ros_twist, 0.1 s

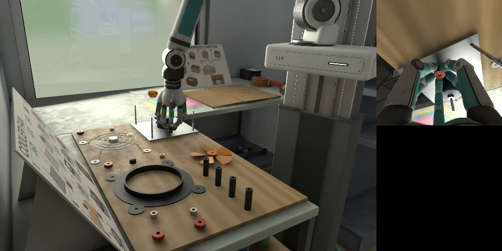R 373 -355 870, -3 -10 -99, -8 -99 10, 25, tips 0 -19 146, 16 -8 143, 14 15 146, -13 16 145, -18 -4 145. Base. Camera 1072 445 1243, -66 -67 -33, -71 70 1

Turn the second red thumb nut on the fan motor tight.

twist: {linear: {x: 0.000, y: 0.000, z: 0.000}, angular: {x: 0.00, y: 0.00, z: 0.00}}
gripper: {position: 0.023}
thumb: {thumb_x: 0.000, thumb_y: 0.040, thumb_z: -0.010}
index: {index_x: 0.000, index_y: 0.000, index_z: 0.000}
middle: {middle_x: -0.020, middle_y: -0.030, middle_z: 0.000}
ring: {ring_x: 0.000, ring_y: 0.000, ring_z: 0.000}
little: {little_x: 0.000, little_y: 0.000, little_z: 0.000}
cmd_vel: {linear: {x: 0.000, y: 0.000}, angular: {z: 0.00}}
